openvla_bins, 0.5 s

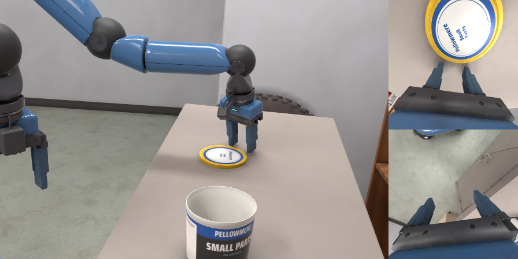R -293 94 723, -5 93 37, 74 -21 63, 94. L 122 34 1159, 9 86 51, -75 -28 60, 46. Camera 474, 5 -93 -37

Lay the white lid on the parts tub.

128 128 128 128 128 128 255 128 136 131 128 127 127 125
